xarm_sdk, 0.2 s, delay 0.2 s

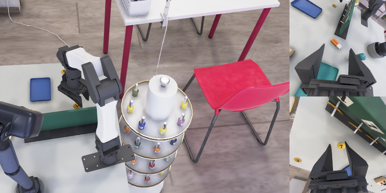R 309 -270 845, -4 0 -100, -64 77 2, 42. L 276 101 901, -5 -83 -56, -98 -6 18, 75. Camera -519 -63 2046, 52 -30 -80, -35 -93 13
right.set_servo_cartesian([308.8, -269.9, 845.2, 178.7, -1.9, -140.2])
right.set_gripper_position(474)
left.set_servo_cartesian([275.8, 100.6, 901.3, 162.0, -54.0, -71.9])
left.set_gripper_position(850)

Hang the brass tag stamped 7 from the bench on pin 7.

right.set_servo_cartesian([324.0, -250.2, 829.4, 179.4, -0.7, -118.8])
left.set_servo_cartesian([275.7, 100.6, 901.3, 162.0, -54.0, -71.9])
